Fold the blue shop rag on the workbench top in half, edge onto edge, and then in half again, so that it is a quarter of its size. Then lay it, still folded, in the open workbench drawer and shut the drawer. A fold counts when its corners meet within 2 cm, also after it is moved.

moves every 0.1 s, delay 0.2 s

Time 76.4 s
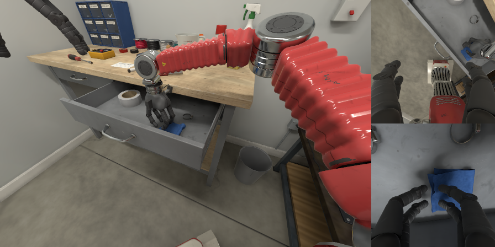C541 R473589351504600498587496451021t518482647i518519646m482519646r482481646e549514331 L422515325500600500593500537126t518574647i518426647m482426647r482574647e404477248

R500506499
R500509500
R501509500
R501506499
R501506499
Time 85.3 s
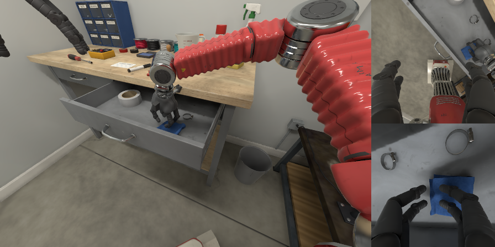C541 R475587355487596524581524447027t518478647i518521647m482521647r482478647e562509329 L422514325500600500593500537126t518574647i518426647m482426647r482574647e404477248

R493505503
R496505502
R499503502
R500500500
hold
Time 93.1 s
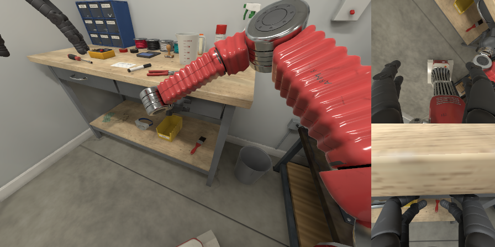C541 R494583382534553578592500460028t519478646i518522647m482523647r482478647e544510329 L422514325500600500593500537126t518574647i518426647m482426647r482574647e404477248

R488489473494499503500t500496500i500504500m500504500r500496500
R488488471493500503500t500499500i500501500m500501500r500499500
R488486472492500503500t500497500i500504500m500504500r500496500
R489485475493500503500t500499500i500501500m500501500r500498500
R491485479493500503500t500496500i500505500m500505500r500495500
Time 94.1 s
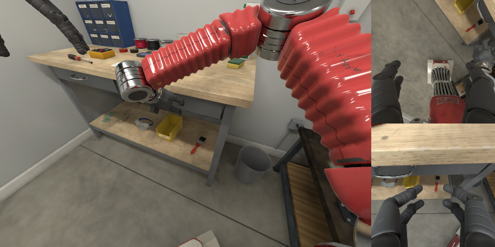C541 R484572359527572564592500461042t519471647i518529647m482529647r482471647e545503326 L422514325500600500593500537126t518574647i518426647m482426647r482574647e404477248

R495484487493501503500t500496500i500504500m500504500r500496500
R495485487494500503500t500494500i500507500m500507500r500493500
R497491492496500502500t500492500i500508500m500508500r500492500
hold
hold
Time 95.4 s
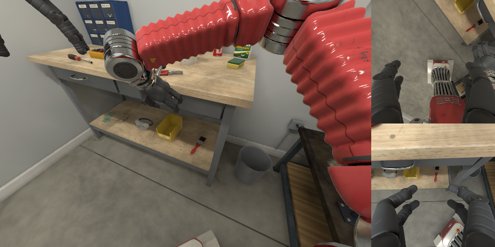C541 R481565352523581554592500460062t519461647i518539647m482539647r482461647e547500325 L422514325500600500593500537126t518574647i518426647m482426647r482574647e404477248

done
